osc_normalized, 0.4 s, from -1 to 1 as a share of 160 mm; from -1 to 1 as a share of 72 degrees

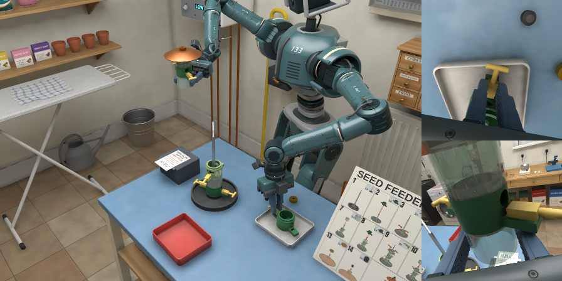R 557 10 1236, 75 63 -18, 64 -77 0, 57. L 395 444 930, -2 18 -98, -100 -7 0, 13. Base. Camera 911 1218 1788, -29 -79 -54, -93 36 -2

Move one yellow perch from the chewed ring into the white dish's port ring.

[0.000, 0.000, 0.000, 0.000, 0.000, 0.000, 0.11, -0.084, 0.003, -0.002, 0.001, -0.002, -0.217, 0.85, 0.000, 0.000, 0.000]
